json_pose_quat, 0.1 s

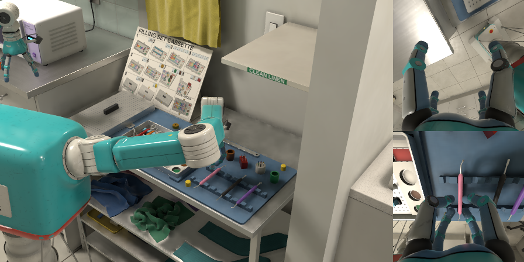R 359 -514 823, 0 1 -100, -89 -45 0, 23, tips 0 -19 123, 19 0 123, 0 18 123, -18 0 123. L 410 249 1010, 0 0 -100, 0 -100 0, 126, tips 0 73 123, 73 0 123, 0 -73 123, -73 0 123. Base. Camera -861 -922 1789, 78 29 -55, 35 -94 0
{"right": {"position": [0.359, -0.514, 0.823], "rotation": [0.003, -0.851, 0.526, 0.001], "gripper": 0.023, "thumb": [0.000, -0.019, 0.123], "index": [0.019, 0.000, 0.123], "middle": [0.000, 0.018, 0.123], "ring": [-0.018, 0.000, 0.123]}, "left": {"position": [0.410, 0.249, 1.010], "rotation": [0.000, -1.000, -0.001, 0.000], "gripper": 0.126, "thumb": [0.000, 0.073, 0.123], "index": [0.073, 0.000, 0.123], "middle": [0.000, -0.073, 0.123], "ring": [-0.073, 0.000, 0.123]}, "base": [0.000, 0.000, 0.000]}

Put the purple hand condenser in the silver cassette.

{"right": {"position": [0.338, -0.569, 0.824], "rotation": [0.002, -0.851, 0.525, 0.001]}}
